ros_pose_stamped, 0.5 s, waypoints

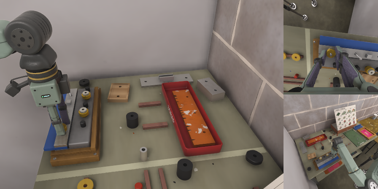R 671 -42 80, 0 0 -100, 74 67 0, 26. Base. Camera 391 -441 484, 71 39 -59, 47 -88 -3
pose: {position: {x: 0.6714, y: -0.0419, z: 0.0801}, orientation: {x: 0.406, y: 0.914, z: 0.000, w: 0.002}}
gripper: {position: 0.0257}
base: {forward: 0.0000, left: 0.0000, turn_left: 0.000}

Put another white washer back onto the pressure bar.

pose: {position: {x: 0.6713, y: -0.0420, z: 0.0821}, orientation: {x: 0.389, y: 0.921, z: 0.000, w: 0.002}}
gripper: {position: 0.0360}
base: {forward: -0.0002, left: 0.0001, turn_left: 0.000}
